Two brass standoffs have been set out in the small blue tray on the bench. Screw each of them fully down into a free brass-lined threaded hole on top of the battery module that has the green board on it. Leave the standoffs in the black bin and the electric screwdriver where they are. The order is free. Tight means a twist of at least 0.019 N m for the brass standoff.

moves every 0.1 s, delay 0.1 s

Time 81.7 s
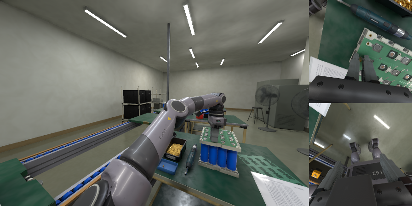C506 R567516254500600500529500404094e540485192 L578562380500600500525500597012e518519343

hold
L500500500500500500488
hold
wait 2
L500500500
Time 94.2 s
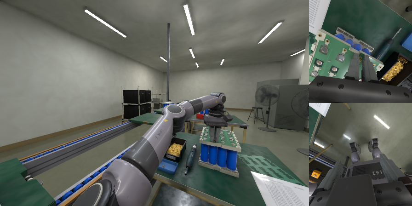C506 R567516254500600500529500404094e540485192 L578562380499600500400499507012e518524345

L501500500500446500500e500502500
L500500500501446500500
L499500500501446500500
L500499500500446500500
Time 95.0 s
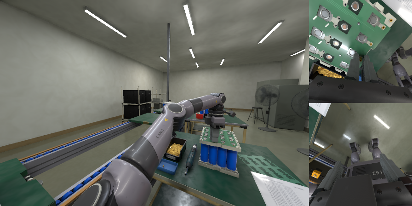C506 R567516254500600500529500404094e540485192 L578562380499600500497500400012e518522345

L501500500500446500500e501501500
L500500500501446500500
L499500500500446500500
L500499500500446500500
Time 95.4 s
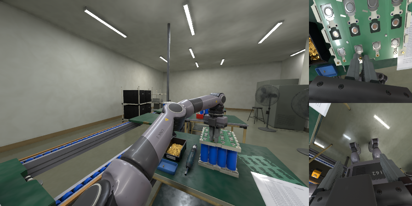C506 R567516254500600500529500404094e540485191 L578562380499600500563500422012e518522344

L501500500500446501500
L500500500501446500500
L500500500501446500500
L500500500500446500500e501501500
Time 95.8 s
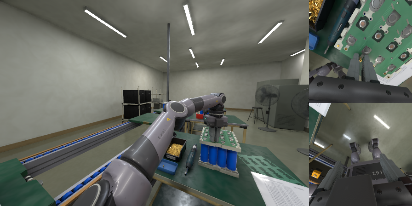C506 R567516254500600500529500404094e540485191 L578562380499600500600501501012e518520343

L500501500500446500500
L500501500500445500500
L500499500500446500500
L500499500500450500500
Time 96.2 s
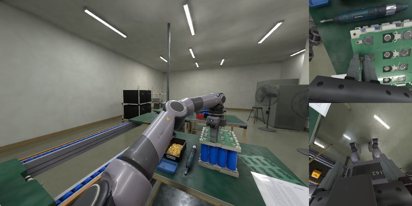C506 R567516254500600500529500404094e540485191 L578562380500600500568500573012e518520343

L500500500500468500500
hold
hold
hold
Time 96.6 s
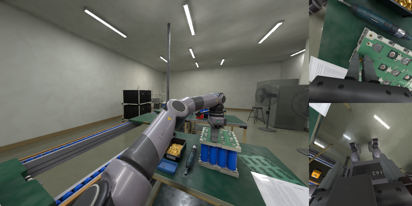C506 R567516254500600500529500404094e540485192 L578562380500600500526500597012e518519342

L500500500500500500488
hold
hold
hold
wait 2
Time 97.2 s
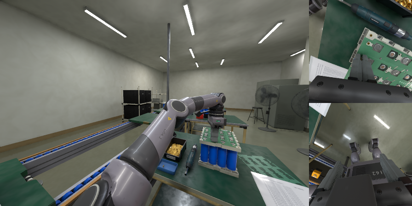C506 R567516254500600500529500404094e540485192 L578562380500600500526500597004e518519342

L500500500500512500500
L500500500500533500500
L500500500500548500500
L500500500500554500500e499505503
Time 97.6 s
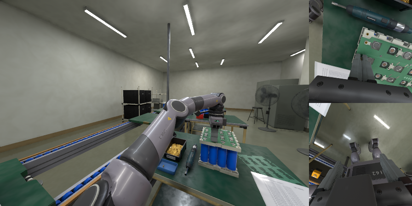C506 R567516254500600500529500404094e540485191 L578562380500600500547500588004e518519342

L500500500500554500500
L500500500500554500500
L500500500499554500500
L500500500499554500500
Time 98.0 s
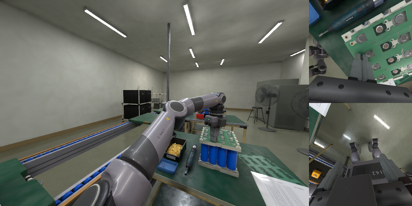C506 R567516254500600500529500404094e540485192 L578562380500600500596500528004e518520343

L500500500500554500500
L499500500500555500500
L499500500500554500500
L499500500499554500500e499505503
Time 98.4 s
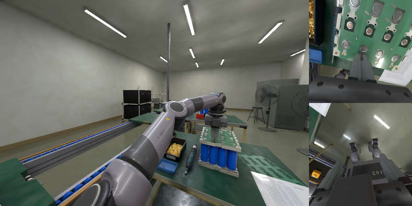C506 R567516254500600500529500404094e540485192 L578562380499600500587501450004e518521344

L499500500499554500500
L499500500499554500500
L499500500500554500500
L499500500500554500500
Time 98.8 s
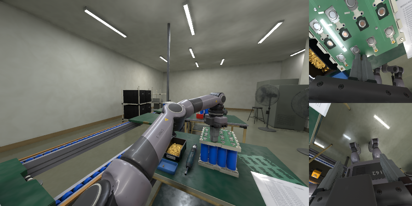C506 R567516254500600500529500404094e540485192 L578562380500600500524500403004e518522345

L499500500500554500500
L499500500500555500500
L499500500500555501500e501504502
L499500500500554501500
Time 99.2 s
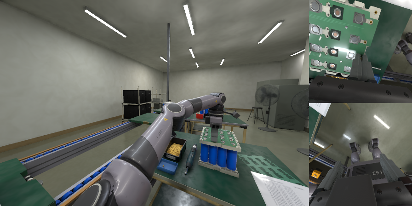C506 R567516254500600500529500404094e540485192 L578562380500600500447500415004e517522345

L499500500499554500500
L499500500499554500500
L499500500500554500500
L499500500500554500500
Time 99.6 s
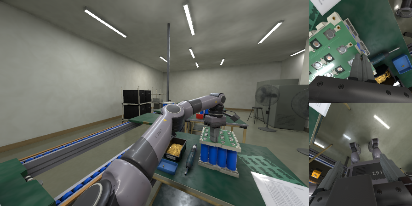C506 R567516254500600500529500404094e540485192 L578562380500600500405500470004e517524346

L499500501500554501500
L499500500500554501500e503505501
L499500500500542500500
L499500500499521500500
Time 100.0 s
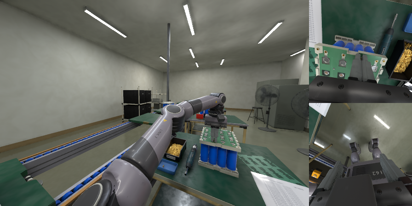C506 R567516254500600500529500404094e540485192 L578562380499600500417499556004e517524346

hold
hold
hold
L499500500500500500510
